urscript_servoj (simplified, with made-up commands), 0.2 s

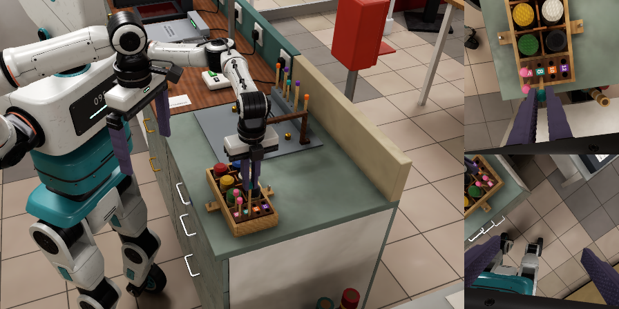R joints 152 25 -123 82 -37 100 -135, 410 -158 422, 0 0 -100, 0 -100 0, 128. L joints 99 13 -91 65 97 -96 9, 547 73 178, -1 3 -100, 69 73 1, 14. Torso joints 401. Base. Camera 905 -733 1024, -35 68 -64, 89 45 -1
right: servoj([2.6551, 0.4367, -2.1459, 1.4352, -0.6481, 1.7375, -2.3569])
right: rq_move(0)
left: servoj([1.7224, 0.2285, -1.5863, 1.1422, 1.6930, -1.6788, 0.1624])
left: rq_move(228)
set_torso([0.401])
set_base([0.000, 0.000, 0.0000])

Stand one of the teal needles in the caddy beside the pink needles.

left: servoj([1.6861, 0.2355, -1.5948, 1.1594, 1.6687, -1.6477, 0.1693])
left: rq_move(255)
set_base([0.000, 0.000, -0.0002])
